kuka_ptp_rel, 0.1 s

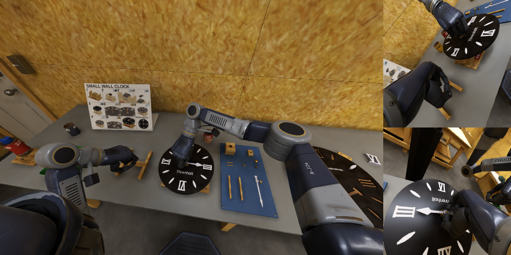R joints -3 83 -93 56 124 -90 -97, 401 84 118, -4 -2 -100, -90 43 3, 2, tips 18 34 106, 19 57 108, 6 45 63, -11 43 56, -22 42 51. L joints 87 24 -46 126 61 -113 -36, 330 303 144, 0 0 -100, -82 57 0, 0, tips 17 -40 105, 19 -51 108, 7 -44 68, -10 -41 60, -22 -40 55. Torso joints 649. Base. Camera 113 13 634, 70 10 -70, 15 -99 0

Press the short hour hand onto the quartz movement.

R: PTP_REL {A1 -0.01, A2 -0.20, A3 -0.04, A4 0.01, A5 -0.14, A6 0.14, A7 -0.06}
R: GRIP(0.0)
L: GRIP(0.5)
